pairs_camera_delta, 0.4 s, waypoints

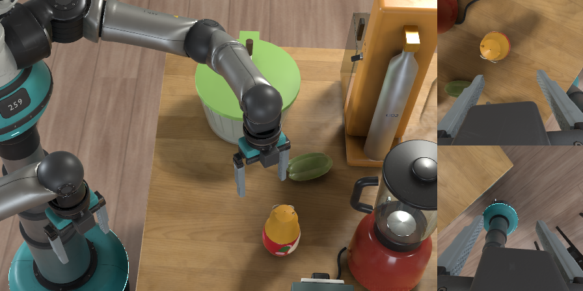R -244 174 1266, 0 58 82, -74 55 -39, 80. L 86 73 1393, 4 64 77, -90 35 -24, 80. Camera 1418, 0 -58 -82

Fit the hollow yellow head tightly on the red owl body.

R: position x=+0 y=+0 z=+0 rotation rx=-0.1 ry=+0.0 rz=+0.0 | L: position x=-4 y=-2 z=-1 rotation rx=+0.1 ry=-0.3 rz=+0.3
